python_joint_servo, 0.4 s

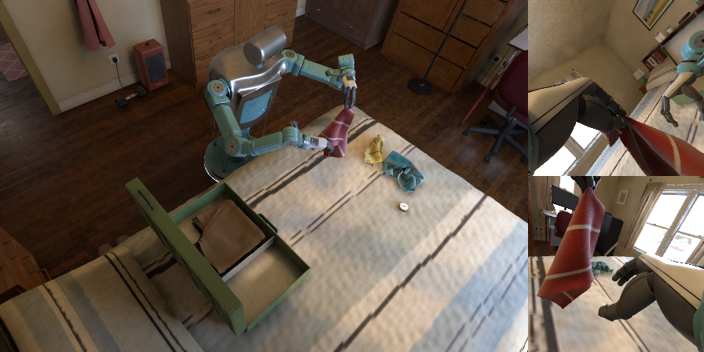R joints 84 17 -34 81 72 -72 10, 667 -21 276, -6 51 -86, 77 58 29, 57, tips 15 11 125, 21 83 126, 4 83 126. L joints 95 35 -32 105 62 -71 18, 644 125 445, 50 -36 -79, -63 47 -62, 1, tips 15 -34 126, 22 -50 125, 3 -50 125. Torso joints 115. Base. Camera 1247 -972 1409, -43 44 -79, 64 76 7
right.servo_j([1.468, 0.297, -0.594, 1.417, 1.250, -1.259, 0.180])
right.gripper.move(0.057)
right.move_thumb(0.015, 0.011, 0.125)
right.move_index(0.021, 0.083, 0.126)
right.move_middle(0.004, 0.083, 0.126)
left.servo_j([1.666, 0.613, -0.552, 1.841, 1.080, -1.237, 0.322])
left.gripper.move(0.001)
left.move_thumb(0.015, -0.034, 0.126)
left.move_index(0.022, -0.050, 0.125)
left.move_middle(0.003, -0.050, 0.125)
torso.move(0.115)
base.move(0.000, 0.000, 0.000)

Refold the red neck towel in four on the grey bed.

right.servo_j([1.497, 0.259, -0.591, 1.313, 1.311, -1.274, 0.076])
left.servo_j([1.667, 0.618, -0.536, 1.741, 1.268, -1.193, 0.131])
left.gripper.move(0.000)
left.move_thumb(0.017, -0.056, 0.118)
left.move_index(0.020, -0.037, 0.120)
left.move_middle(0.004, -0.044, 0.122)
torso.move(0.116)
base.move(0.000, 0.000, 0.001)
